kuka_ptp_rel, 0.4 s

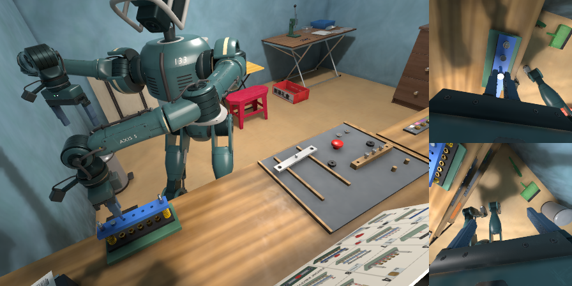R joints 128 65 -103 126 -65 99 -119, 329 -255 310, 0 0 -100, 0 -100 0, 110. L joints 92 -3 -97 54 96 -85 5, 539 -52 155, 1 -1 -100, -79 -62 0, 14. Torso joints 322. Base. Camera 822 352 623, -76 -24 -60, -20 97 -13

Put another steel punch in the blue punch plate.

L: PTP_REL {A1 -0.52, A2 0.54, A3 -0.22, A4 0.90, A5 -0.40, A6 0.53, A7 0.38}
L: GRIP(7.6)
